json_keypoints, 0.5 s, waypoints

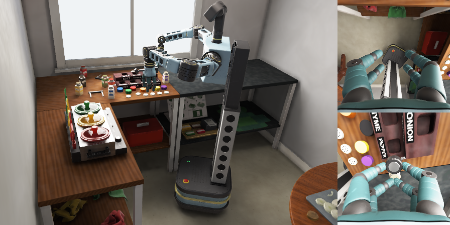R 472 -414 159, 0 -1 -100, 36 -93 1, 27, tips 19 -21 130, 19 22 131, -19 5 126, -19 -5 125. L 419 282 278, 0 0 -100, 50 -87 0, 45, tips 18 31 131, 19 -31 131, -19 -30 131, -19 30 131. Base. Camera 114 1837 1013, 10 -86 -49, -99 -15 6
{"right": {"points": [471.9, -413.5, 278.8, 464.1, -392.6, 158.6, 480.9, -436.3, 159.1], "thumb": [18.6, -20.8, 129.9], "index": [18.6, 22.3, 130.7], "middle": [-18.6, 5.3, 125.8], "ring": [-18.6, -4.9, 125.4]}, "left": {"points": [418.6, 282.1, 398.0, 435.4, 253.5, 278.2, 402.6, 310.1, 277.9], "thumb": [18.3, 30.7, 131.1], "index": [18.6, -30.9, 131.2], "middle": [-18.6, -29.7, 130.7], "ring": [-18.6, 30.1, 130.9]}, "base": [0.0, 0.0, 0.000]}

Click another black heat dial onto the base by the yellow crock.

{"right": {"points": [470.4, -264.5, 277.8, 466.8, -249.1, 157.8, 474.1, -280.1, 157.9], "thumb": [18.6, 1.7, 120.9], "index": [18.6, -14.2, 111.7], "middle": [-18.6, -11.7, 115.8], "ring": [-18.6, 11.5, 115.4]}, "left": {"points": [418.3, 282.4, 397.9, 435.1, 253.5, 278.1, 402.3, 310.2, 277.7], "thumb": [18.3, 31.6, 131.4], "index": [18.6, -31.0, 131.1], "middle": [-18.6, -29.5, 130.8], "ring": [-18.6, 30.3, 130.9]}, "base": [0.2, 0.1, 0.000]}
